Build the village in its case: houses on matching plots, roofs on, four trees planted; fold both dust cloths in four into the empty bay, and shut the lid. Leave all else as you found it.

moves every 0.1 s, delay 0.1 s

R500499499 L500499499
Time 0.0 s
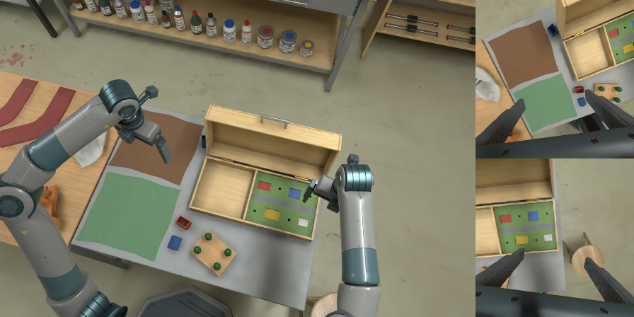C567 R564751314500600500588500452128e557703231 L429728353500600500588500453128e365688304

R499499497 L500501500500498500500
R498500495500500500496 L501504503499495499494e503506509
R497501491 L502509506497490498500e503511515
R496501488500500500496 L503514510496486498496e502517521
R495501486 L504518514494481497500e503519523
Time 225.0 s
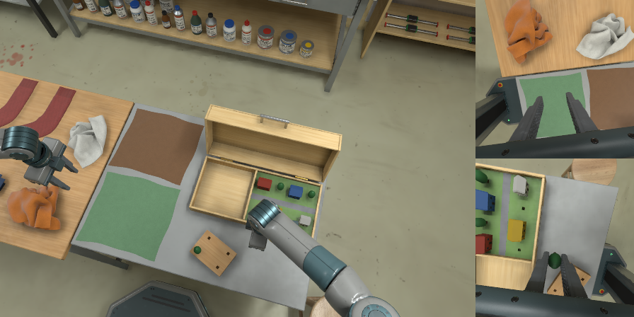C567 R516780300499600500476500403025e563686235 L361755338500600500523500597049e279677319

R558499535
R557499535
R556502534
R548514529
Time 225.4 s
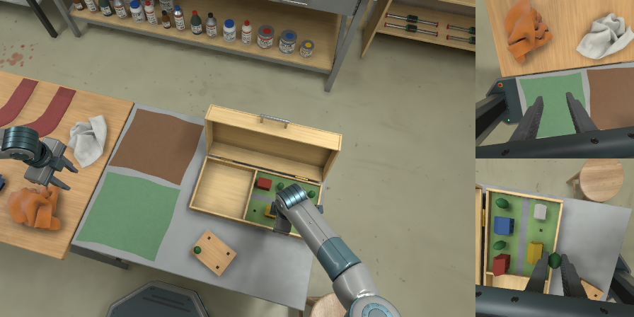C567 R536781313499600500476500403025e562685237 L361755338500600500523500597049e279677319

R537527522
R523536513
R512538507
R504534502e494513511
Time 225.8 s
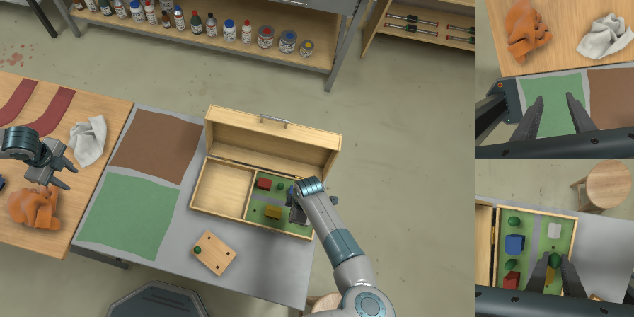C567 R545790319499600500476500403025e560690241 L361755338500600500523500597049e279677319

R500527500
R499517499
hold
hold
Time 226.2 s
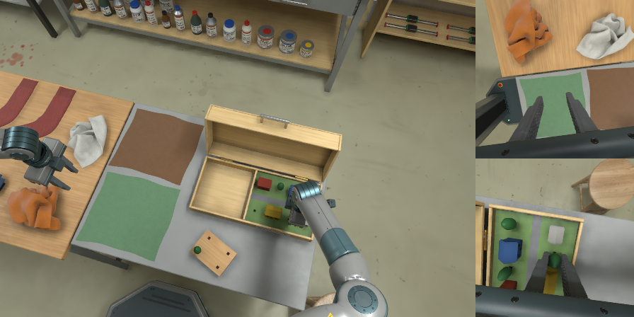C567 R546797319500600500476500403025e559692243 L361755338500600500523500597049e279677319

hold
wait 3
R498500499
R497501500
R496502500
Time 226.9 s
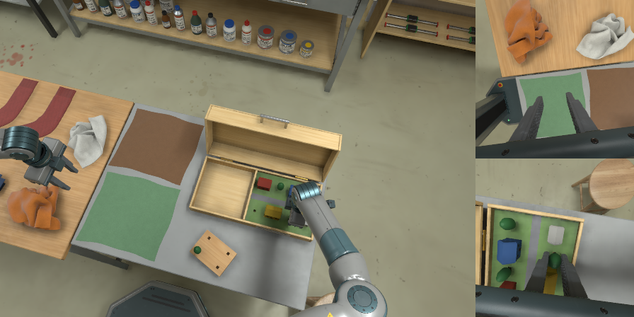C567 R545797319500600500476500403025e559692243 L361755338500600500523500597049e279677319

R496502500
R496501500
R497501500
hold
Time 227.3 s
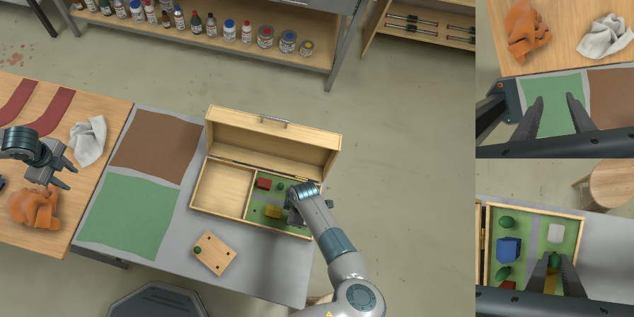C567 R544798319500600500476500403025e559693244 L361755338500600500523500597049e279677319

hold
hold
R499499499
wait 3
R499501499
R499502500
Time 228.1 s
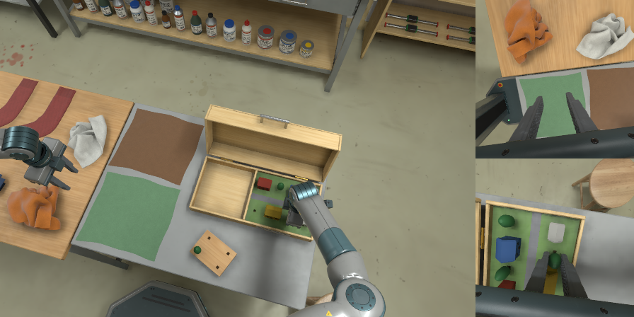C567 R544799320500600500476500403025e559693244 L361755338500600500523500597049e279677319

R499504500
R499505500
R500506499
R500506499
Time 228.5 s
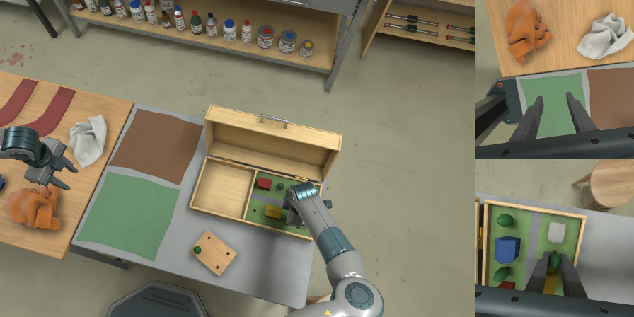C567 R544800320500600500476500403025e558694244 L361755338500600500523500597049e279677319

R499507499
R499507499
R499506499
R499506499
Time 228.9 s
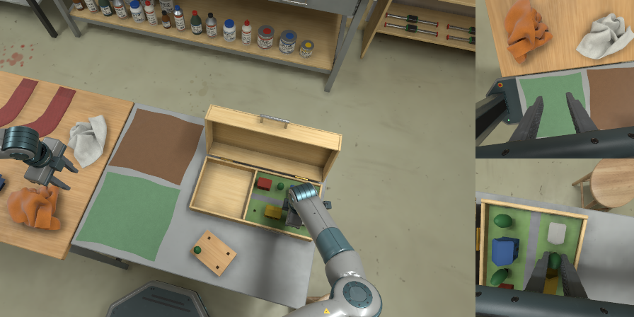C567 R544803320500600500476500403025e558695245 L361755338500600500523500597049e279677319

R499506499
R499506499
R499506499
R499505500
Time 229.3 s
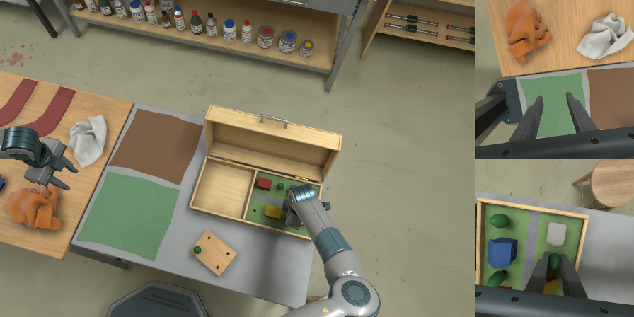C567 R544805320500600500476500403025e558696245 L361755338500600500523500597049e279677319

R499499499
hold
hold
hold
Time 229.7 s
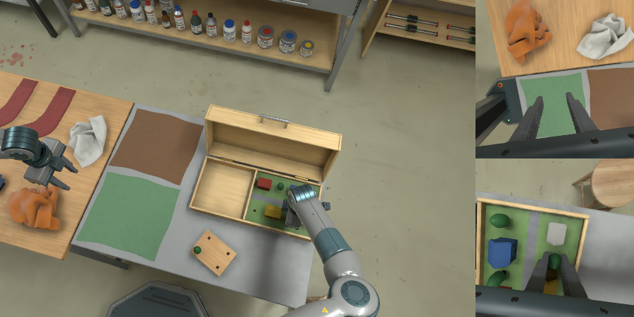C567 R544805320500600500476500403025e557696246 L361755338500600500523500597049e279677319

hold
hold
R500499499500500500516
hold
hold
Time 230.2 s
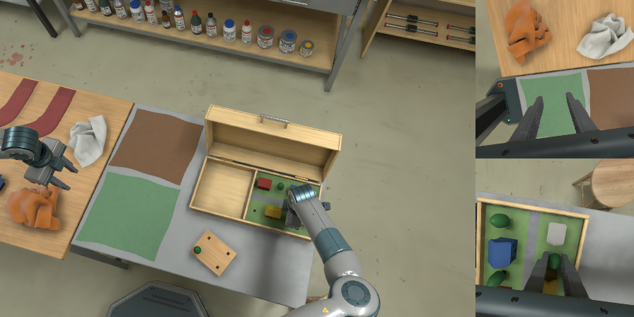C567 R544805320500600500476500403041e558696245 L361755338500600500523500597049e279677319

hold
hold
hold
R499489499
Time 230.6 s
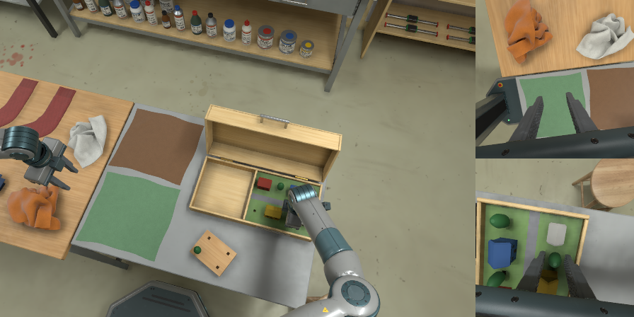C567 R544805320500600500476500403041e558696245 L361755338500600500523500597049e279677319

R499478499
R498463499
R495454498
R482455493
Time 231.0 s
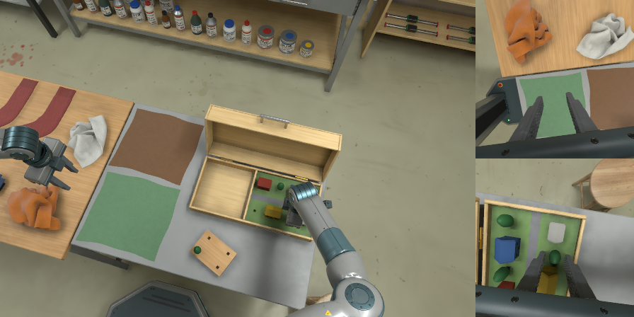C567 R544798320500600500476500403041e558694244 L361755338500600500523500597049e279677319

R466461488
R450474482
R440486479
R435494478e497498509
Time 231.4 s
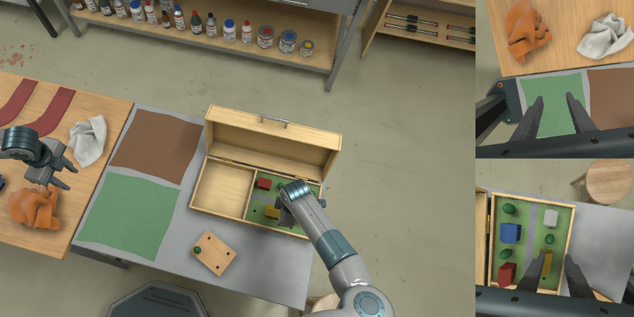C567 R534787316500600501476501403041e561689241 L361755338500600500523500597049e279677319

R432498477
R432499476
R431499476
R432499475
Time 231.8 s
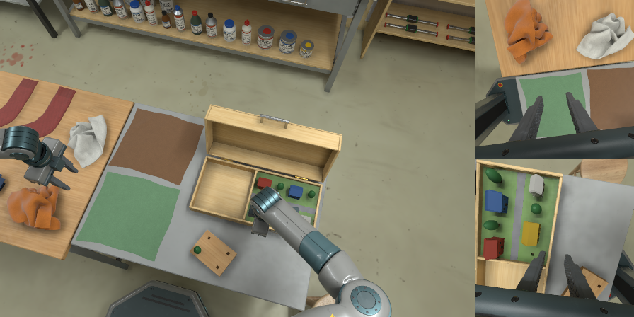C567 R511786308501600501476501403041e559689244 L361755338500600500523500597049e279677319

R431499476
R432499476
R431499476e481512535
R432500475e477514538
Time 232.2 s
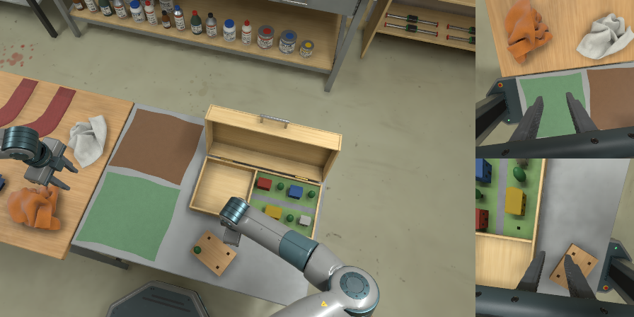C567 R490786301500600500476501403041e555693252 L361755338500600500523500597049e279677319

R432500476e474514541
R433502476
R436507477
R449522481
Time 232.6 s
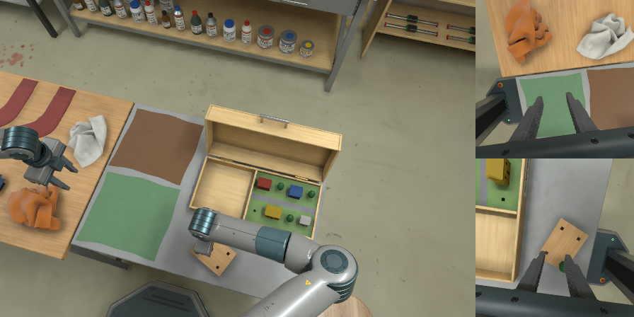C567 R472787295500600500476501403041e549696262 L361755338500600500523500597049e279677319

R465536487
R482544492
R492544496e488528502
R498538498e492521499
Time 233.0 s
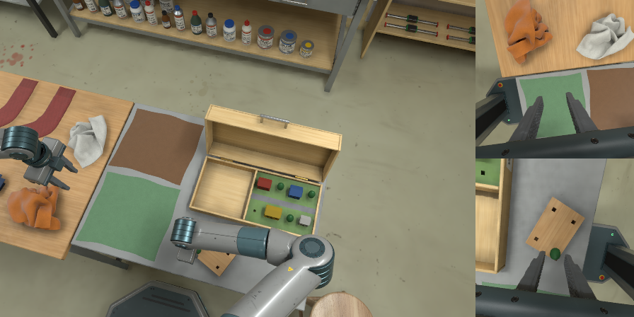C567 R461799291500600500475500403041e540708269 L361755338500600500523500597049e279677319

R499529498
R500518499
hold
hold
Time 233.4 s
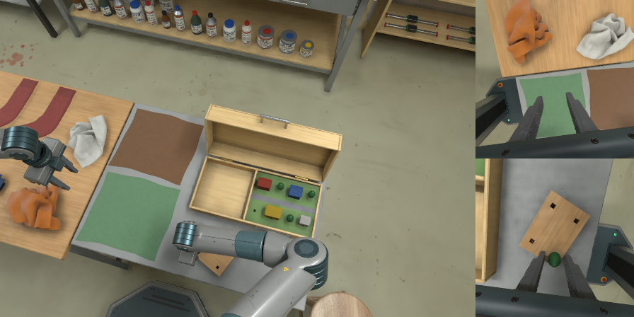C567 R461806291500600500476500403041e538712269 L361755338500600500523500597049e279677319

hold
hold
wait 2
R500499499500500500496
hold
